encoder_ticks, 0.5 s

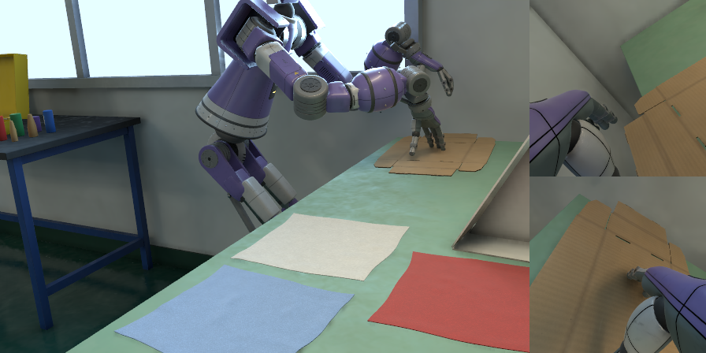R joints 76 36 -50 83 71 -77 -38, 544 -155 817, -6 -20 -98, 34 92 -21, 96, tips 15 -6 124, 26 137 104, 7 149 106, -15 130 111. L joints 61 10 -17 115 9 -108 21, 540 129 945, 0 0 -100, -100 0 0, 96, tips 15 12 123, 21 -106 124, 4 -106 125, -13 -107 122. Torso joints 410. Base. Camera 755 -1840 1228, -37 89 -27, 93 37 -8
2918,2454,1480,2993,2851,1177,1620,96,15,-6,124,26,137,104,7,149,106,-15,130,111,2742,2163,1855,3359,2151,816,2283,96,15,12,123,21,-106,124,4,-106,125,-13,-107,122,410,0,0,2048

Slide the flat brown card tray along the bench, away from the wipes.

2893,2453,1465,3076,2812,1169,1716,96,15,-7,124,25,133,108,-2,149,107,-14,134,106,2742,2163,1855,3358,2151,816,2283,96,15,12,123,21,-106,124,4,-106,125,-13,-107,122,410,0,0,2048
